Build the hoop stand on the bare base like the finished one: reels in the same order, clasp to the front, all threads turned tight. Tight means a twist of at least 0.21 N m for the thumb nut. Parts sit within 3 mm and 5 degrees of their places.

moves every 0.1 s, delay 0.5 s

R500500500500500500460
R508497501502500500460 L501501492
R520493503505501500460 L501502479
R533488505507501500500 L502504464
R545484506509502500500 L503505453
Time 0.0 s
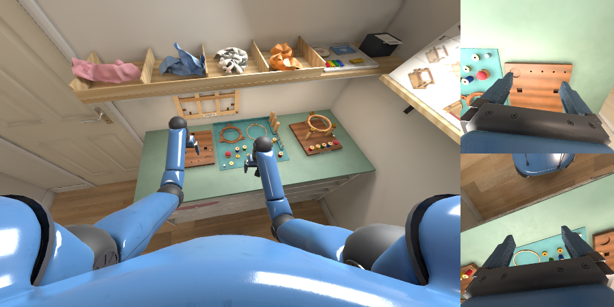C557 R529687345500600500400500501094e543651270 L437687374500600500400500501094e439641295

R551482506510502500500 L504506447
R552482506508502499500 L503507446
R551482507506502498500 L503508446
R551482508506502499460 L503508447
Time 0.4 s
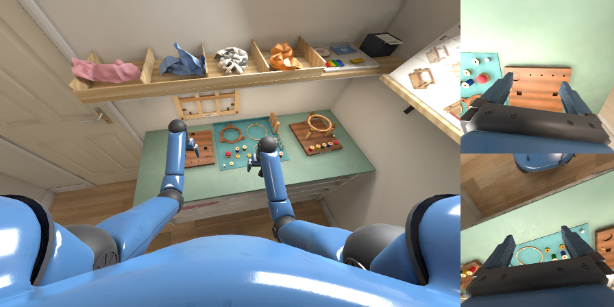C557 R535685345500600505400500502094e545652268 L437688368500600500400500501094e439643291

R552482508505502499466 L502508447
R551482508505502499500 L502507447
R551481507506502499500 L503507447
R551481506506502499500 L504507447
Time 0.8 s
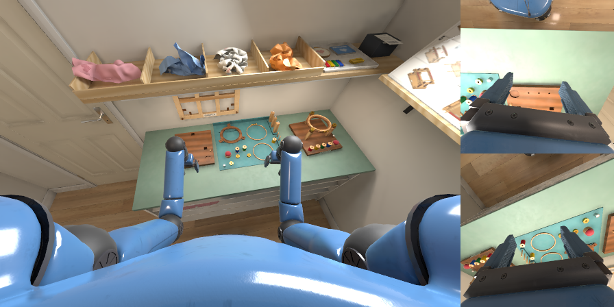C557 R557677349500598518400499505083e549653266 L438691346500600501400500501094e440652271

R551482507507503499500 L503507446
R550484508507503499500 L503507446
R546486507507502499500 L503507447
R539489505506501499500 L502507447
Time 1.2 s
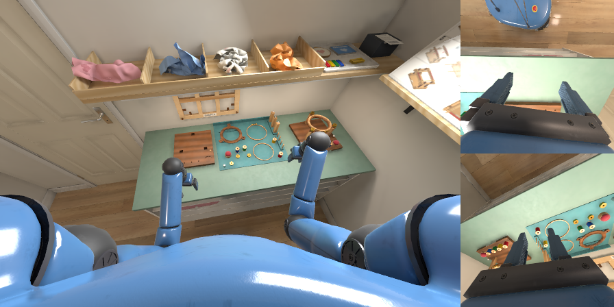C557 R580669351502597526400500507042e555651269 L439694322500600500400500501094e440655247

R528493504504501499500 L502507447
R516497502502501499500 L503507447
R507499501 L502506455
R501500500 L501505466
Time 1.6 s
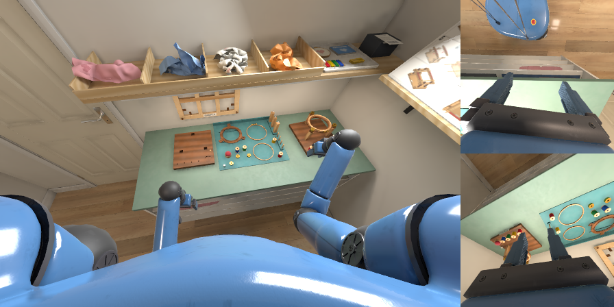C557 R602662354504593535401500511042e564649274 L440697298500600500400500501094e440651222

L501503480
L501501492
hold
L500500501
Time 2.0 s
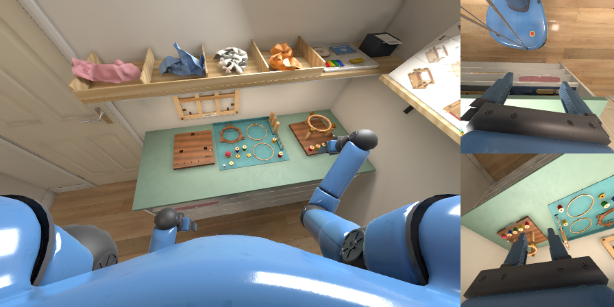C557 R613659356505591540401500512042e569647276 L441700275500600500400500501094e439640197

hold
hold
B502500503
B508500511
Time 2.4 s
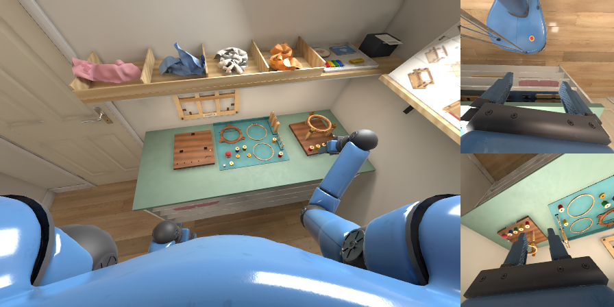C557 R613659356505591540401500512042e570647276 L441701267500600500400500501094e437633188

B517499521
R500501503500500500500 B525499530
B531499538
B535499543
